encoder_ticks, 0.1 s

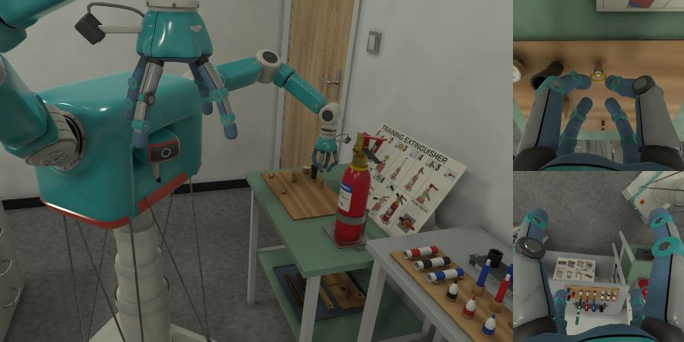R joints 136 76 -99 76 -56 115 120, 421 -370 538, 0 0 -100, 0 100 0, 126, tips 0 -73 123, 72 0 123, 0 72 123, -72 0 123. L joints 76 89 -102 84 -73 60 -1, 425 572 98, 0 1 -100, 100 -9 -1, 25, tips 0 19 123, 20 0 123, 0 -20 123, -20 0 123. Torso joints 393. Base. Camera 682 -753 683, -34 84 -42, 92 39 4
3590,2911,924,2912,1408,3359,3408,126,0,-73,123,72,0,123,0,72,123,-72,0,123,2917,3061,889,3003,1212,2730,2040,25,0,19,123,20,0,123,0,-20,123,-20,0,123,393,0,0,2048

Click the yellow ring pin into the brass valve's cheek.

3590,2911,924,2912,1408,3359,3408,126,0,-73,123,72,0,123,0,72,123,-72,0,123,2900,3049,887,2994,1213,2713,2043,26,0,20,123,20,0,123,0,-20,123,-20,0,124,393,0,0,2048
